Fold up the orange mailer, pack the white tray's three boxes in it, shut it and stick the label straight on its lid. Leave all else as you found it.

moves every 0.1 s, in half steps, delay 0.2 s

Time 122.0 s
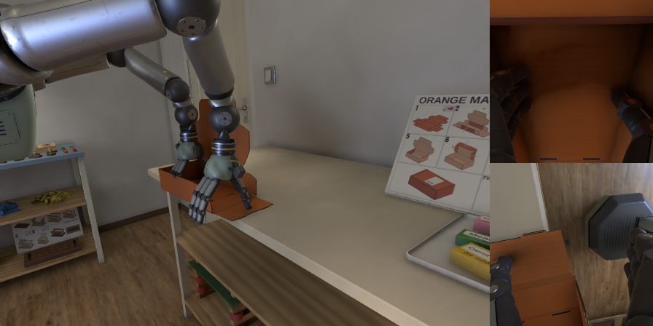C515 R476573427488599493418486444126t500418642i523574647m500574647r477574646e477466370 L448575496499600500583501556099t500558645i523440647m500441647r477441647e392462524

Rt500517507 Lt500484501
Rt500518507 Lt500486501r500509501
Rt500518507 L496518503t500492501i500506501m500507501r500506501
R493512495t500518507 L496512503t500496501i500505501m500505501r500505501
R489514492t500518507 L496506503t500499500i500503500m500503500r500503500
R482514487t500518506 L496506503t500501500
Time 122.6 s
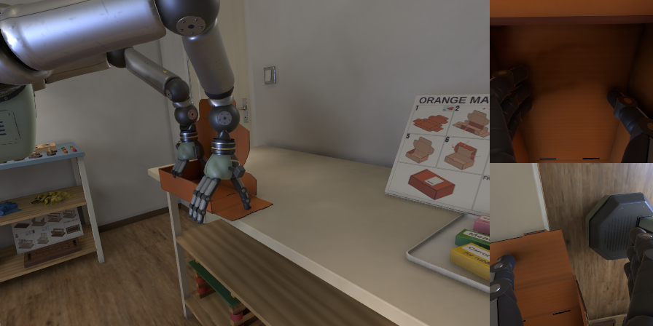C515 R476573427489599493418486444126t500421644i523574647m500574647r477574646e477465369 L448575496499600500583500556092t500553645i523442646m500443646r477443647e392462524

R474512482t500519506 Lt500502500m500501500r500501500
R469512478 Lt500503500i500501501
R472512480t500520506 Lt500503500m500500501
L496512499
R491512495t500519506 L498516500500500498500t500503499r500501500
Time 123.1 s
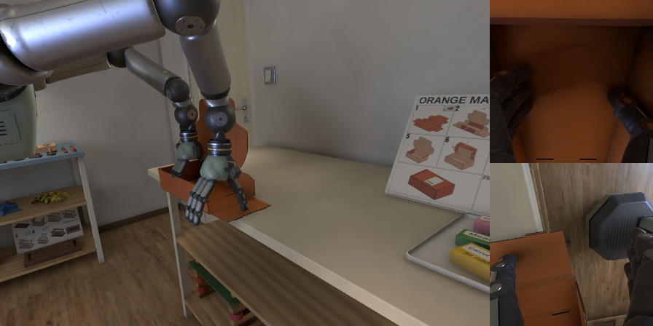C515 R473573425490599494418488445126t500423644i523574647m500574647r477574646e477466366 L448575497499600500583501556093t500554646i523444646m500444646r477443646e392462524

hold
Rt500518506
hold
Lr500499500
R493508495t500509502i500498500m500497500r500497500
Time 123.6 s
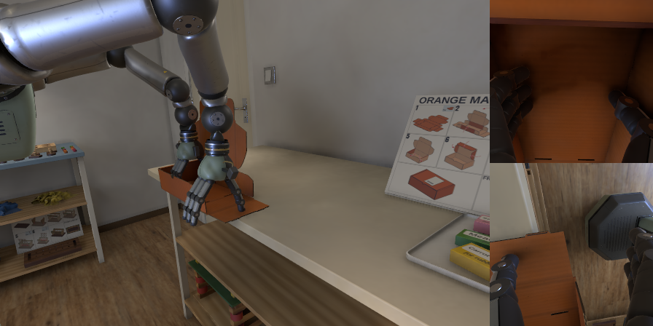C515 R473573425490599494418488445126t500425645i523574647m500574647r477574646e477466366 L448575497499600500583501555094t500555645i523444647m500444647r477444646e392462524

R496488501493496509500t500507500i500494500m500494500r500493500 Li500499500
R496470514495492505500t500509500i500491500m500491500r500491500e497474524
R490462541504484497500t500508499i500490500m500490500r500490500e496472530
R482468562510476489500t500508499i500489500m500489500r500490500e497476536 Lt500503500
R472482573512472485500t500507499i500489500m500489500r500489500
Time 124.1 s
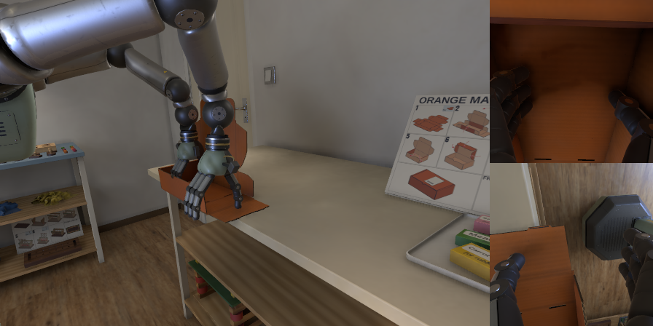C515 R473569427489599492420487441116t500434646i523566647m500566647r477566647e476463368 L448575497499600500583501555094t500555645i523443646m500444647r477443646e392462524

R471492569512476487500t500506499i500496500m500496500r500495500
R480496542507486493500t500505500i500496500m500496500r500495500
Rt500499501
R500500500t500495500i500501500m500501500r500499500
Rt500499500i500499500m500499500r500499500
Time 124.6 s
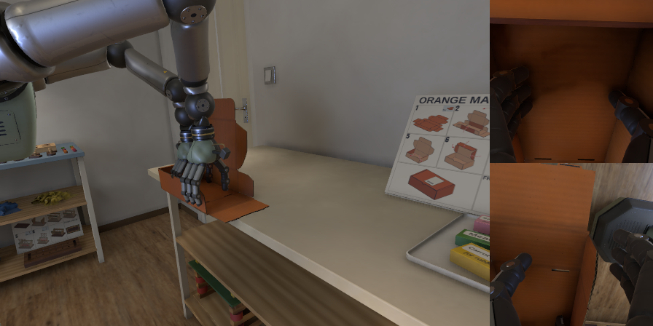C515 R467566442500600500432499427096t500442646i523555647m500555647r477555647e476460378 L448575497499600500583501555094t500555645i523443646m500444646r477443646e392462524

Rt500504499
Rt500513500i500494500m500494500r500494500
R500500502t500501499i500501500m500501500r500499500
R499500504t500501500i500499500m500499500
Ri500501500m500501500r500503500
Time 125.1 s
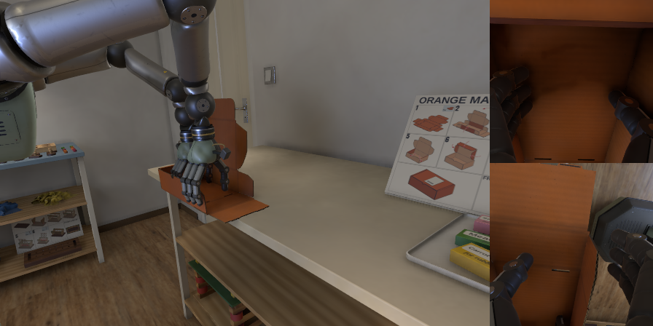C515 R468566442500600500432499427090t500446645i523553647m500553647r477552647e476460378 L448575497499600500583501555094t500555645i523443646m500444646r477443646e392462524

hold
hold
R527506522
R553512543
R537514557
R506512563500498498500
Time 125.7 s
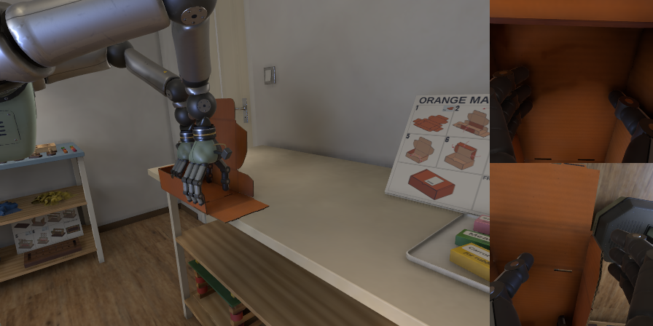C515 R470566444500600500432500427092t500444645i523554647m500554647r477554647e476460380 L448575497499600500583501555094t500555645i523443646m500444646r477443646e392462524

R475510569
R454510570r500496501e486508571
R444506571e482506570
R447504565502502500500e481508564
R487500510
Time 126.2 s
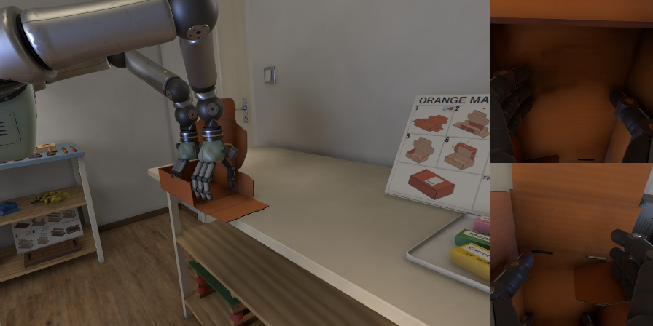C515 R469570463500600500433500426092t500444645i523554647m500554647r477553647e473463400 L448575497499600500583501555094t500555645i523443646m500443646r477443646e392462524

R530494456
R552492426504500499500r500502499
R557494423508500499500r500503499
R556498427518500498500
R556500429527498496500
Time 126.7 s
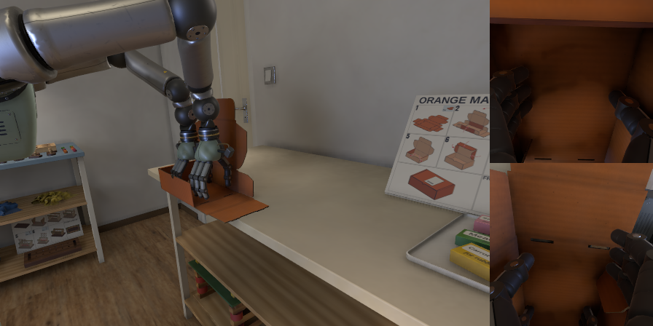C515 R472569458500600502433502426092t500444645i523554647m500554647r477552647e475463389 L448575497499600500583501555095t500555645i523443646m500443646r477443646e392462524

R556502429531498496500e499516355
R557502437531498496500e489522371
R557500481518498498500e494514443
R553500529
R524502558
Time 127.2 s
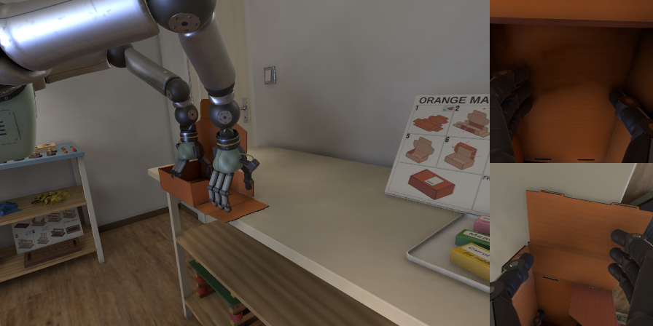C515 R486569442503597525434521428092t500444645i523554647m500554647r477554646e475466358 L448575497499600500583501555095t500555645i523443646m500443646r477443646e392462524

R488502557496500499500 L496516501
R463498537488502500500
R449496519480502501500
R445494507471502502500
R443492502467502504500
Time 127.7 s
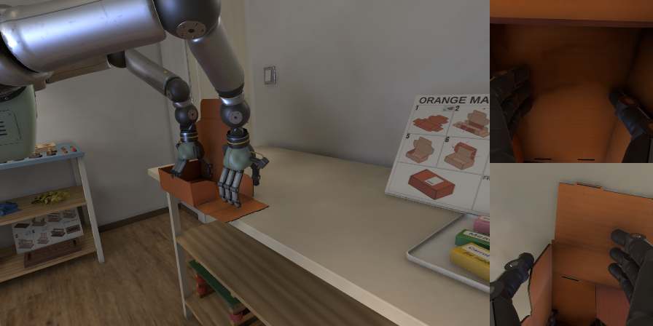C515 R489569452502597524434519427092t500444645i523554647m500554647r477554646e477466369 L448575497499600500583501555095t500556645i523443646m500443646r477443646e392462524

R445496517475502503500t500500499
R447504533484502502500
R449508552e485500579
R447508565
R446506571
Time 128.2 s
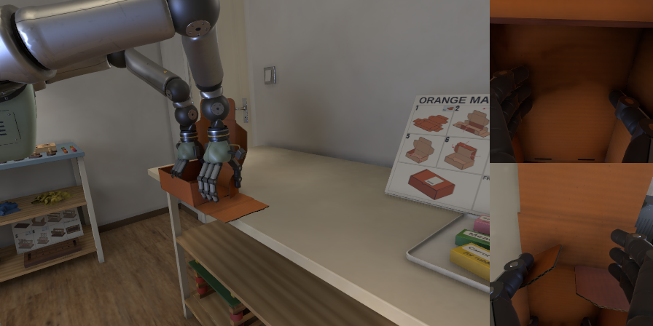C515 R475569455500600501432501427092t500444645i523554647m500554647r477554646e475463389 L448575497499600500583501555095t500556645i523443646m500443646r477443646e392462524

R453504562
R493496509
R530490454t500499500
R551486424
R549486418502502498500r500502500
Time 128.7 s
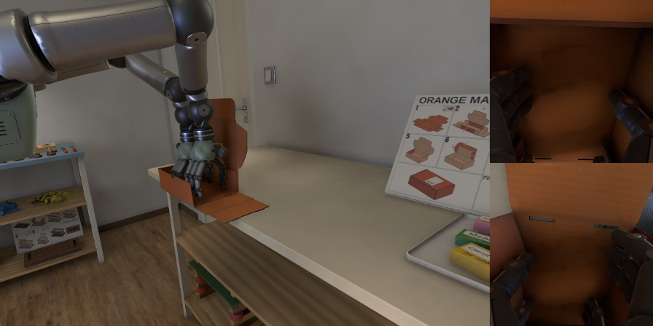C515 R465570468500600499432500427092t500445645i523554647m500554647r477552647e472464403 L448575497499600500583501555095t500556645i523443646m500443646r477443646e392462524

R534488416507506493500e513486407
R520488414510512487500
R512488411512516484500
R508488408514516484500
R504490408516516484500
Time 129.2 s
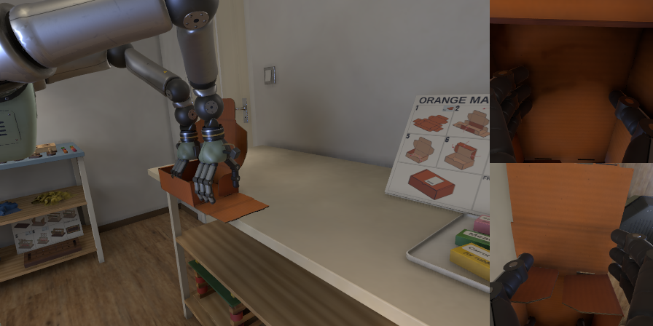C515 R476566444507600506428509431092t500444645i523554647m500554647r477554647e476461372 L448575497499600500583501555095t500556645i523443646m500443646r477443646e392462524

R501490415514516484500e482532382
R501494450508510489500
R500498484
R500500502
hold
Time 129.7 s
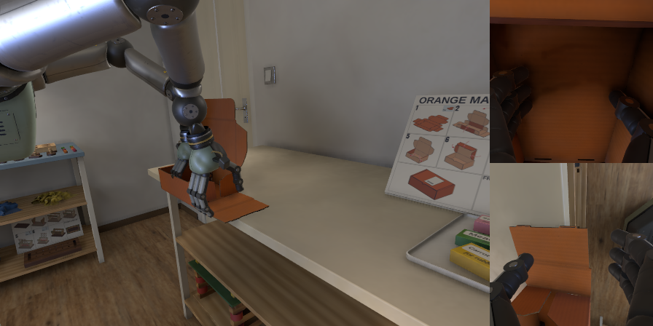C515 R477564425521597516423526442092t500444645i523554647m500554647r477554647e473465348 L448575497499600500583501555095t500556645i523443646m500443646r477443646e392462524

R498504500500500498500t500502501i500499500m500499500r500498500 Lm500500501
R496528497508502489500t500506501i500496500m500495500r500495500 Lt500505500i500498500m500497500r500497500
R494552499517502478500t500509500i500492500m500492500r500492500 Lt500510500i500493500m500492500r500493500
R494560501520500472500t500511500i500490500m500489500r500490500e494570467 Li500489500m500489500r500492500
R501550504518500474500i500489500m500489500r500488500e494568469 Lt500513499i500489500m500488500r500492500
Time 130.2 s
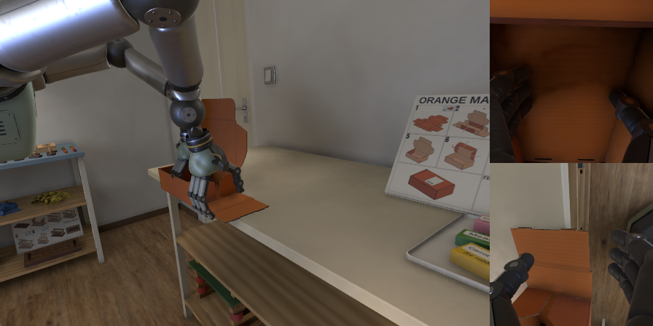C515 R477567425524595518423530443090t500446645i523553647m500553647r477553647e473467347 L448575497499600500583501555095t500556645i523443646m500443646r477443646e392462524

R520514515512500484500t500506500i500490500m500490500r500490500 Lt500514499i500492500r500494500
R533476527t500505500i500495500m500495500r500495500 Lt500514498i500498500m500486499
R525446526502502498500t500506500i500496500m500496500r500496500 Lt500515496m500489498
R508434517504504503500t500498500i500499500m500499500r500498500 Lt500514495
R499444506511510510500t500506499i500494499m500494499r500493499 Lt500514495m500496499
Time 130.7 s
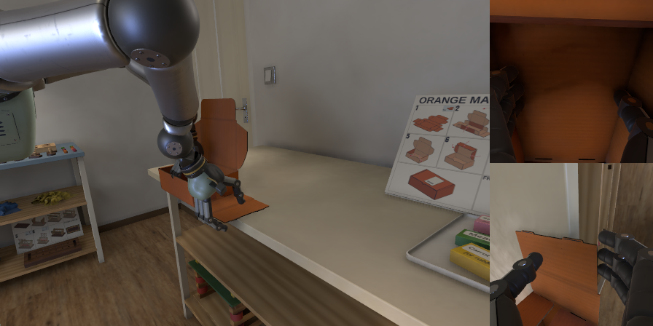C515 R481574428540587530430550449066t500456645i523539647m500539647r477539647e472478342 L447575496500600500583500556112t500563647i523431646m500434647r477432646e392462524

R502460500518518517500t500517497i500489498m500489498r500487498 Lm500502500
R502474498519520521500t500523496i500487498m500487498r500484498 Lm500504501
R500482498519520521500t500500501i500503500m500503500r500499500 Lm500505501
R498484500519520521500t500492501m500508501
R496486499519520521500r500507501 Lm500503501
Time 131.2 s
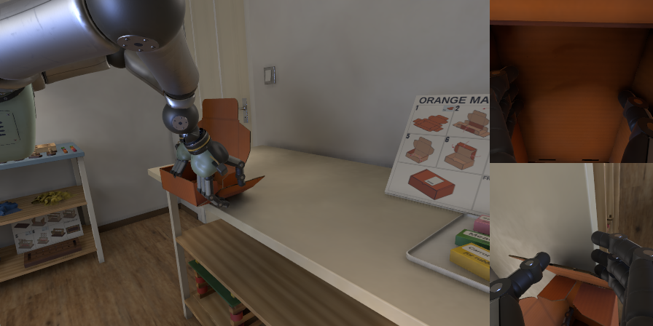C515 R482561429535587535420547463043t500469644i523530645m500529645r477533646e468474335 L448576496499600500583501556122t500568645i523432646m500429646r477432646e392462524

R496490499519520521500r500505501 Li500501501
R496492501517520521500r500503500 Lm500503501
R498492502515520522500r500501500e488500482
R498494502513520526500e491496489
R495496505512520528500r500498499
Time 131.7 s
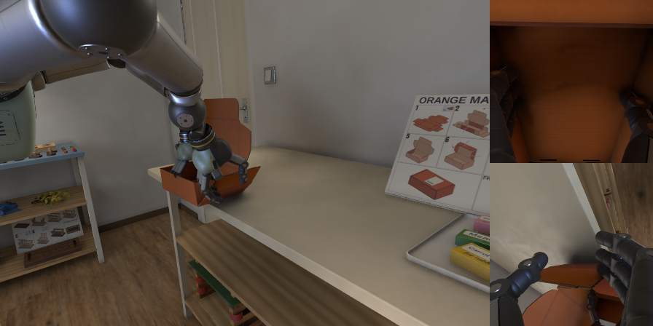C515 R481558429526586545407534487057t500462645i523536646m500537646r477540647e463477326 L448576496499600500583501556120t500569645i523432646m500431646r477432646e392462524

R495496505512520530500r500497499
R495496505510520530500r500496499
R495498505510520530500r500496500 Lm500503500
R493498509510520530500r500496500 Lr500499500
R493498509508522529500r500496500
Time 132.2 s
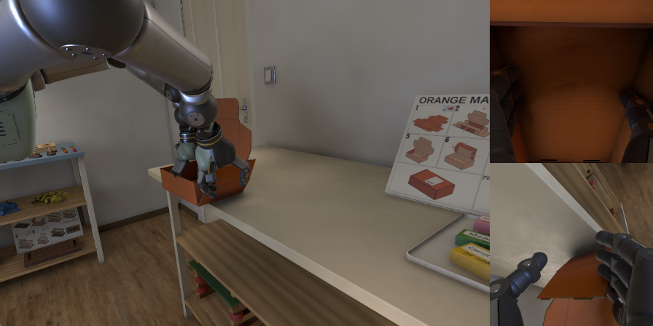C515 R480557430512586550401509508058t500461645i523537646m500537646r477540646e461477323 L448576496499600500583501556120t500569645i523432647m500432647r477432647e392463524

R492498511506522529500
R494498511502520529500 Lm500501501
R492496513498518528500 Lt500508498r500498501
R494494515497518526500
R494494515493518525500 Lr500498500
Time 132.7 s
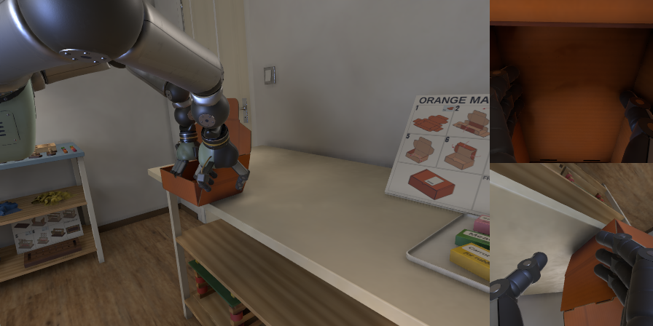C515 R478556432498584555407479529058t500461645i523537646m500537646r477535646e462477324 L448576496499600500583501556118t500569645i523432647m500433646r477432647e392462524

R494494517489520525500r500501501
R495492522488520527500r500502501 Lt500509497m500500501
R495490522488520529500
R495490524486520526500r500502500e522482545 Lr500499499
R494490529483522524500r500502500 Lt500509496m500499500
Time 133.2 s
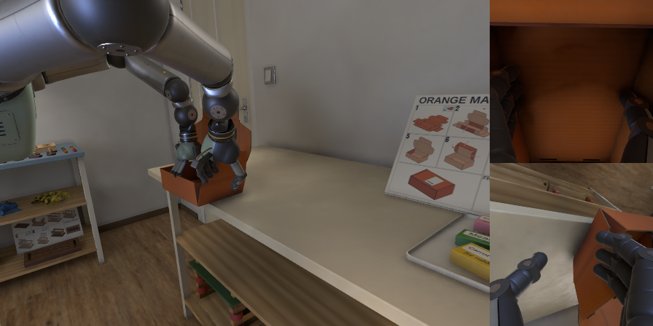C515 R477555436487586550420462545058t500461645i523537646m500537646r477535647e466475331 L448576496499600500583501556118t500569646i523432647m500433647r477432647e392462524

R495488540481520520500r500503500
R498486548480518511500 Lt500510496r500500499
R496486556477516507500
R489488563475516505500
R472500573480510499500 Li500500499m500499499r500499500
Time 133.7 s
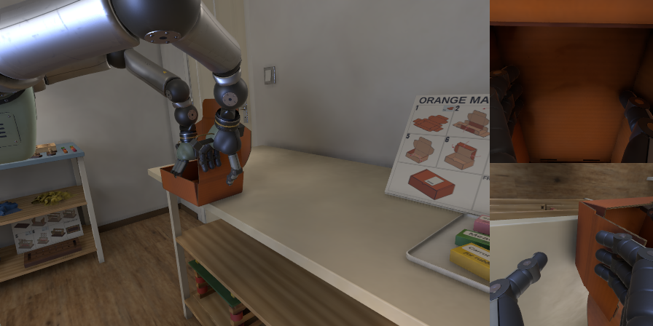C515 R476552445478590539439457566058t500461645i523537646m500537646r477536647e473470346 L448576496499600500583501556118t500569645i523432647m500433647r477432646e392463524

R457514577487504494500 Lr500499500
R457532565489500492500i500501501r500500499e508500592
R465544548487500490500i500502501m500501501r500501500e503502583
R478548527485500488500e498504574 Lm500498500r500499500
R491548509484500488500i500503501
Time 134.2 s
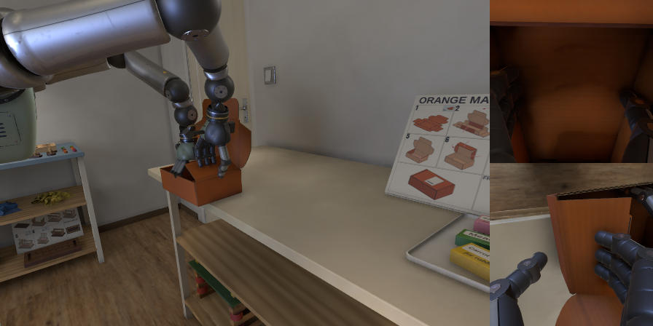C515 R469554462482595524444470577058t500461645i523535646m500536646r477536647e477467373 L448576496499600500583501556119t500569645i523432646m500433646r477432646e392462524

R503544496482500485500
R508544487480500485500e490496557 Li500501501
R510542485480500485500i500501500e489494555
R510540485482500485500
R505526491
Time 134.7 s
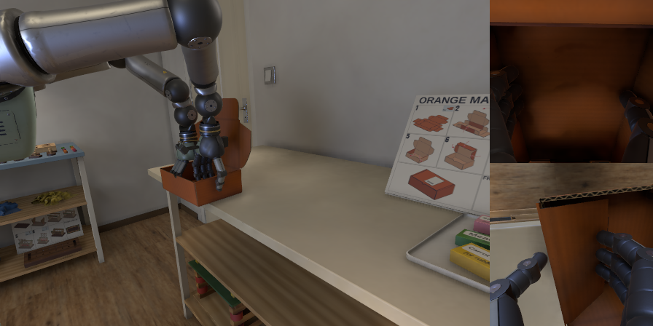C515 R467567464494599509441489580059t500461645i523538647m500538647r477537647e476467390 L448576496499600500583501556119t500569645i523432646m500433646r477432646e392462524

R503510496496500497500i500499500m500499500r500499500
Rm500499499 Lm500499501r500499501
Lm500500501
R500500500t500509501i500491500m500500499r500501500
Rt500516502i500491502m500499500r500498500 Lr500499500
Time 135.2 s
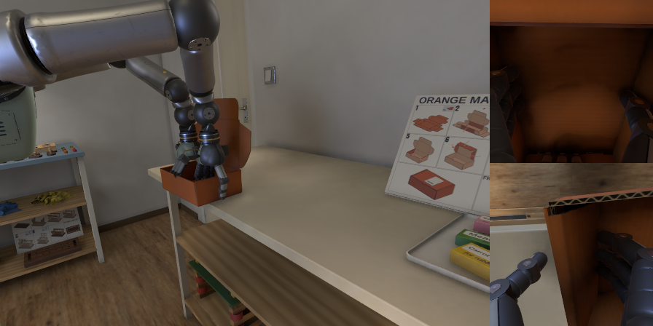C515 R469572462500600500441500581059t500461645i523538647m500537647r477538647e475468396 L448576496499600500583501556121t500569645i523432646m500431646r477432647e392462524

Rt500516501i500483497m500490501r500489501 Lt500509497i500500501m500501500
Rt500517500i500483497m500484498
Rt500515499m500484497
Rm500484496 Lm500501500r500499499
Ri500492498m500484495r500499500
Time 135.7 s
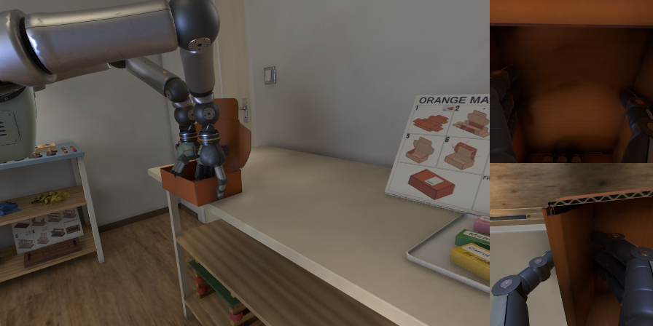C515 R469572462500600500441500581031t500478646i523526646m500527646r477529648e475468396 L448576496499600499583501556121t500569645i523432647m500431647r477432647e392462524

Rt500507499i500492498m500485495
Rt500510498m500485495 Lm500501500r500498499
Rt500514496
Rt500517494 Li500500499
Rt500519492
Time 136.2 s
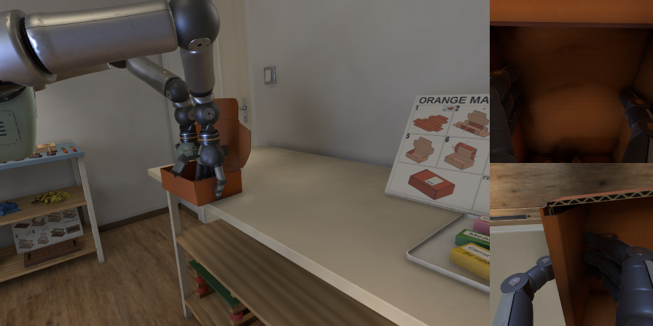C515 R469572462500600500441500581021t500484646i523522646m500522644r477527648e475468396 L448576496499600500583501556120t500569645i523432647m500432647r477432647e392462524

hold
Lm500502500
Re495482509
Re487460520 Li500500501
Re482452526
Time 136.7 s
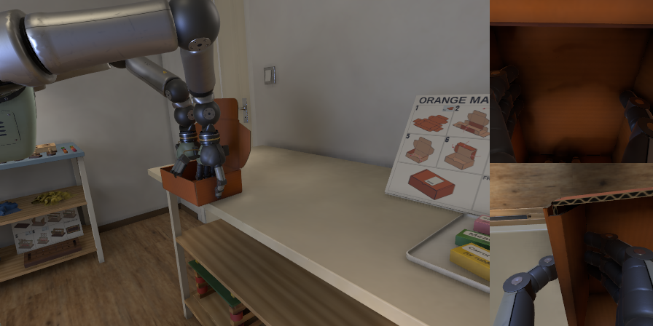C515 R469572461500600500441500581018t500486646i523522646m500522644r477527648e475468396 L448576496499600500583501556120t500569645i523432646m500431646r477432646e392462524

R497498504e483458524
Re480458526
R497498504500498498500e476458531
R499498508495498495500e474470541 Lr500498500
R501498510487498490500e475488551 Lm500501501
